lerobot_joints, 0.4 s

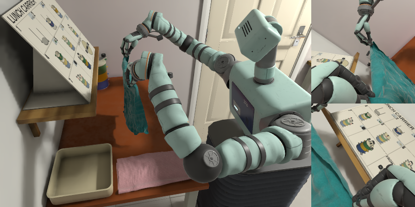R joints 58 83 -7 106 109 -78 30, 558 -308 341, 37 11 -92, 80 46 38, 0, tips 12 36 106, 17 41 105, 3 39 106. L joints 99 40 -43 92 107 -74 23, 545 -61 341, 21 -29 -93, -31 89 -34, 0, tips 10 -34 105, 19 -39 104, 3 -41 107. Torso joints 176. Base. Camera 551 629 753, -11 -80 -59, -99 13 1
{"right_j1.pos": 58.3, "right_j2.pos": 83.1, "right_j3.pos": -6.8, "right_j4.pos": 106.5, "right_j5.pos": 108.8, "right_j6.pos": -78.5, "right_j7.pos": 30.4, "right_grip.pos": 0, "right_thumb_x.pos": 11.6, "right_thumb_y.pos": 35.9, "right_thumb_z.pos": 105.5, "right_index_x.pos": 17.2, "right_index_y.pos": 40.5, "right_index_z.pos": 104.9, "right_middle_x.pos": 2.8, "right_middle_y.pos": 39.4, "right_middle_z.pos": 106.1, "left_j1.pos": 99.0, "left_j2.pos": 40.4, "left_j3.pos": -42.9, "left_j4.pos": 91.5, "left_j5.pos": 106.7, "left_j6.pos": -74.5, "left_j7.pos": 22.7, "left_grip.pos": 0, "left_thumb_x.pos": 10.2, "left_thumb_y.pos": -34.1, "left_thumb_z.pos": 105.2, "left_index_x.pos": 18.9, "left_index_y.pos": -38.8, "left_index_z.pos": 104.3, "left_middle_x.pos": 2.7, "left_middle_y.pos": -40.9, "left_middle_z.pos": 106.5, "t1.pos": 175.8, "forward.pos": 0.0, "left.pos": 0.0, "turn_left.pos": 0.0}

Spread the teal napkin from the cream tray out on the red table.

{"right_j1.pos": 29.3, "right_j2.pos": 88.9, "right_j3.pos": 24.8, "right_j4.pos": 118.0, "right_j5.pos": 116.9, "right_j6.pos": -80.7, "right_j7.pos": 33.4, "right_grip.pos": 1, "right_thumb_x.pos": 13.4, "right_thumb_y.pos": 50.2, "right_thumb_z.pos": 100.9, "right_index_x.pos": 16.6, "right_index_y.pos": 34.1, "right_index_z.pos": 102.8, "right_middle_x.pos": 3.7, "right_middle_y.pos": 34.5, "right_middle_z.pos": 103.4, "left_j1.pos": 101.6, "left_j2.pos": 43.1, "left_j3.pos": -44.6, "left_j4.pos": 107.7, "left_j5.pos": 102.9, "left_j6.pos": -75.5, "left_j7.pos": 41.3, "left_grip.pos": 0, "left_thumb_x.pos": 13.5, "left_thumb_y.pos": -48.7, "left_thumb_z.pos": 100.2, "left_index_x.pos": 16.3, "left_index_y.pos": -31.3, "left_index_z.pos": 100.6, "left_middle_x.pos": 3.8, "left_middle_y.pos": -34.1, "left_middle_z.pos": 102.9, "t1.pos": 175.1, "forward.pos": -0.1, "left.pos": 0.2, "turn_left.pos": 0.0}
